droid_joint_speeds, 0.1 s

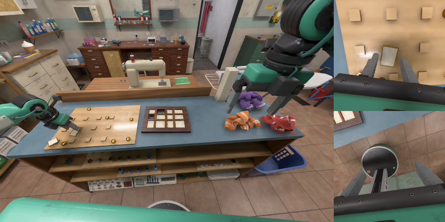R joints 120 54 -83 126 -56 104 -103, 385 -217 315, 0 0 -100, 0 -100 0, 110. L joints 109 93 -114 113 -97 73 16, 474 541 52, 23 -2 -97, -8 -100 0, 49. Torso joints 595. Base. Camera 136 6 530, 72 5 -69, 6 -100 0

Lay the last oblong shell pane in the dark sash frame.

[0.00, 0.00, 0.00, 0.00, 0.00, 0.00, 0.00, 0.00, -0.08, -0.02, -0.04, -0.02, -0.04, -0.12, 0.01, 0.56, 0.000, 0.000, 0.000, 0.00]
